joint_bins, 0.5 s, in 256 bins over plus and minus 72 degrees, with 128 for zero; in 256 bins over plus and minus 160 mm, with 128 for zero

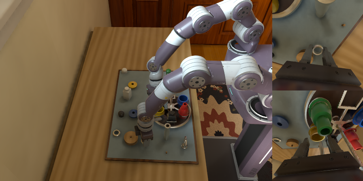R joints -18 37 52 54 40 43 -118, 459 46 897, -11 42 -90, -97 -26 0, 60. L joints 2 56 19 75 1 29 12, 523 207 852, 1 0 -100, -25 97 -1, 36. Torso joints 776. Base. Camera 506 795 1873, 5 -66 -75, -100 -5 -3

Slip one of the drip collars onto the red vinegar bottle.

137 143 111 116 122 134 151 138 107 96 136 159 128 121 150 63 128 128 128 128
